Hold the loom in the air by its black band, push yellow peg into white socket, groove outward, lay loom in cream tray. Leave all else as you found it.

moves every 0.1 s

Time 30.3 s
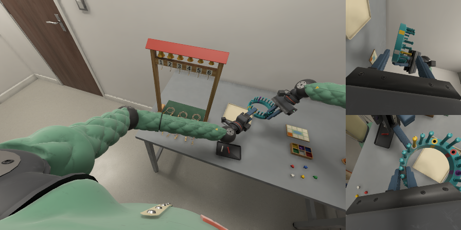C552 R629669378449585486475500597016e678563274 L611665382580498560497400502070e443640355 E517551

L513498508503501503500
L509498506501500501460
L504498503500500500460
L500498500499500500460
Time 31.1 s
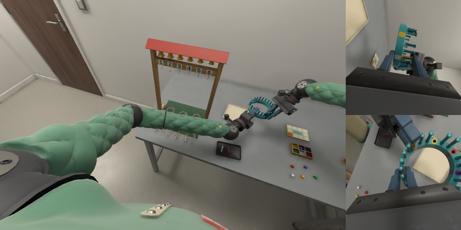C552 R629669378448584486475500597016e678563274 L616665385580499559499400499047e448638356 E517551

hold
hold
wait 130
L499497499500500500515
hold
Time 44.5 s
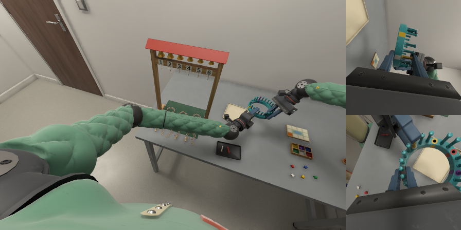C552 R629669378448584486475500597016e678563274 L616665385580500559500400499051e447638356 E517551

hold
hold
L498499499
L492499494
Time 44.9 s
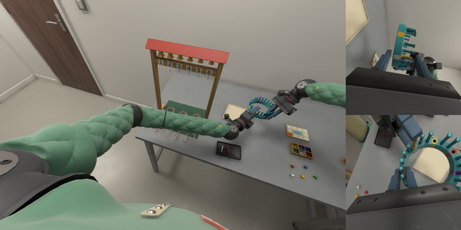C552 R629669378449585486475500597016e678563274 L615665385580500559500400499062e447638356 E517551

L484498488e491501499
L473496480e480502499
L463492474e471502498
R493499502501506500500 L459487470e466501498
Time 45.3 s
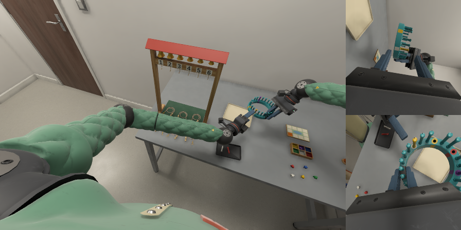C552 R629669378449585487475500597016e678563274 L603663376580500560500400500062e437639356 E517551

R487500505501513500500 L457481469e465498499
R481502508500521500500 L457479468e465497499
R476503512500527500500 L458479468e465497498
R473506515500532500500 L463481473e470497497
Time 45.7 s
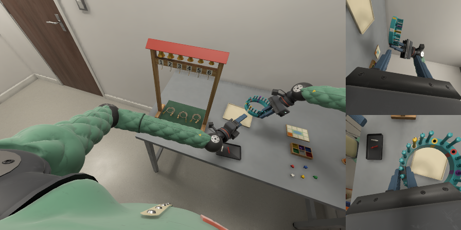C552 R621671383447585503507501600016e679563273 L586655363580500559500400500062e422637355 E517551

R472509517500533501500 L471485479e478497497
R473512519500533501500 L483490487e488498498
R474515521500533500500 L493496494e498499500
R476517522501532499500
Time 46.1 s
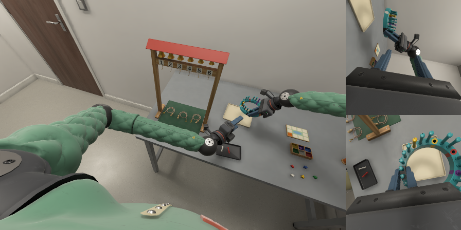C552 R611678391454585527552502585016e677561278 L581653359580500559500400500062e415637354 E517551

R477519522501530499500e475479545
R481516518500525500500e470476550 L499498500
R486511513500517500500e471481543
R491507509500512499500e475486534
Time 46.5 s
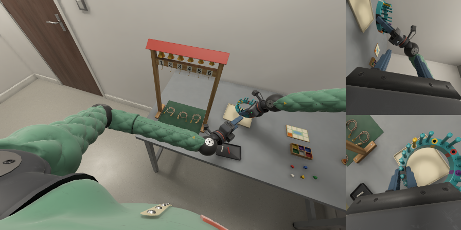C552 R605684398464584540576502565016e667549294 L581653359580500559500400499062e415636354 E517551

R493507506500510499500e475492532
R492506505500509499500e476494529
R490507504500509500500e482502521
R490508503499509500500e486508516
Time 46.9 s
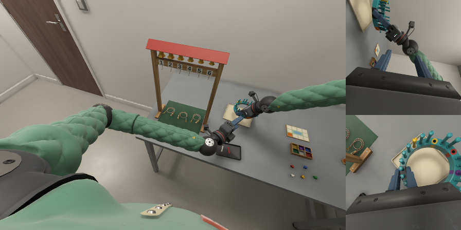C552 R602688401469585544584502555016e657542306 L581653359580500559500400499062e416637354 E517551

R493509506500510499500e491516511
R494508507501510499500e499526503 L499498499
R495509507501510500500
R494508507501510500500
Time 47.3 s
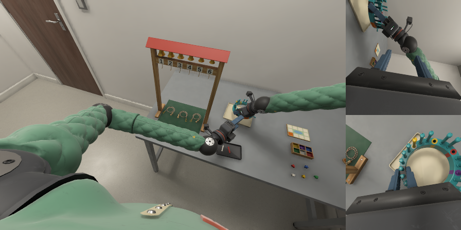C552 R601691405476585547591502542016e659550304 L581651359580500559500400500062e415636354 E517551

R493506507501509500500e498530502
R492511508500511499500e496534502
R490514512500514499500e495546500
R492515509500513500500e495546499
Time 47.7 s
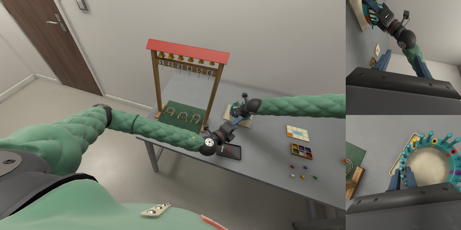C552 R598698409485585550597502526016e661566302 L581653359580500559500400499062e415637354 E517551

R497506505501508500500e496527500
R499499501e495509504
Re495504505
hold
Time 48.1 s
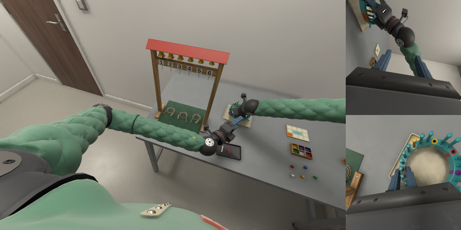C552 R597699410487585552598502522016e661573300 L581653359580500559500400499062e415637354 E517551

hold
R499498499
hold
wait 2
R499507498
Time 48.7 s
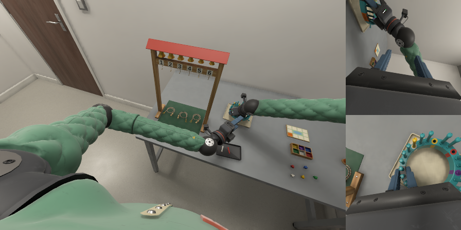C552 R598699410487585552598502522016e661573300 L581653359580500559500400499062e415637354 E517551

R499515498
R499517498
R499511499500500500510
R499505499
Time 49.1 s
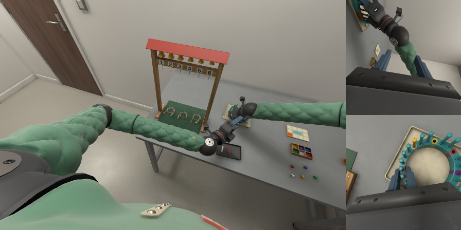C552 R598705410487585551598502522016e660578300 L581653359580500559500400500062e415637354 E517551

hold
hold
hold
R499495496
R500489494500500499503e499494503
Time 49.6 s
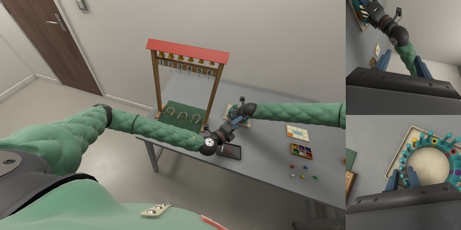C552 R598705410487585551597502522026e660578299 L581653359580500559500400499062e415637354 E517551

R501478492e503486500
R501467491500500500507e506479498
R500458492e508473496
R499455495500500500504e506470498
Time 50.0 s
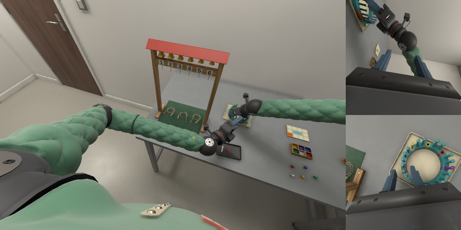C552 R598693407487585552597502522036e665569296 L581653359580500559500400499062e415637354 E517551

R499459497e502472502
R498469498e499479504
R499483499
R499493499
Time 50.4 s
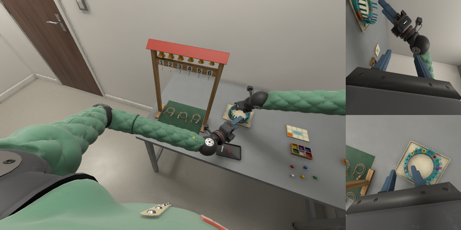C552 R599680406487585552598501522040e667561294 L581653359580500559500400499062e415637354 E517551

hold
hold
hold
hold
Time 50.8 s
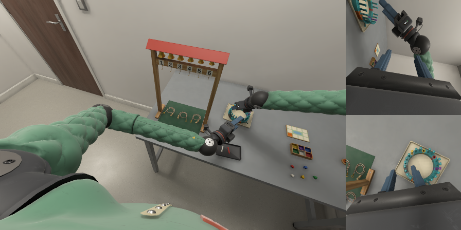C552 R598680406487585552598501522040e667560294 L581653359580500559500400499062e415637354 E517551

hold
hold
R499499499
hold
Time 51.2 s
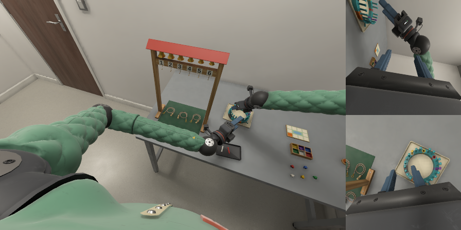C552 R599680406487585552598501522040e667560294 L581653359580500559500400499062e415637354 E517551

hold
hold
hold
hold
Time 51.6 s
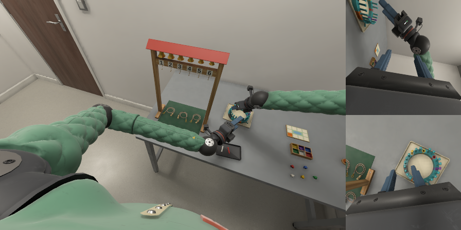C552 R599680406487585552598501522040e667560294 L581653359580500559500400499062e415637354 E517551

done
